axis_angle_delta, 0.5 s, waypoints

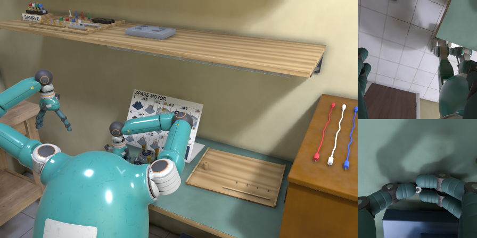R 384 60 850, 2 -1 -100, 99 -13 3, 2, tips 0 -11 129, 12 6 130, -12 10 132. L 320 341 1095, 0 0 -100, 0 -100 0, 126, tips 0 75 145, 12 -74 147, -12 -74 147. Camera -834 -500 1815, 86 20 -46, 22 -98 0

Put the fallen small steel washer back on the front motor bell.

right position: -1.3 -3.4 9.5; rotation: -0.01 0.02 1.00 30.1; gripper: 0.0; thumb: 0.0 0.2 -0.1; index: 0.0 0.0 0.0; middle: 0.0 -0.3 -0.2
left position: 0.0 0.0 0.0
